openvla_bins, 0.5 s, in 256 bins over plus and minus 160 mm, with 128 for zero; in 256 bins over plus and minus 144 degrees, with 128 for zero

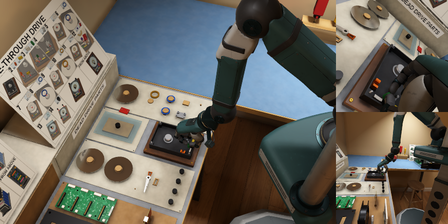R 70 111 1319, 8 66 75, -89 -29 35, 0, tips 18 35 106, 19 54 108, 6 44 65. Base. Camera 1145, 0 -62 -79

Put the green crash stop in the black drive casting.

128 130 131 128 128 128 1 128 128 128 128 128 129 128 128 128 128 128 128
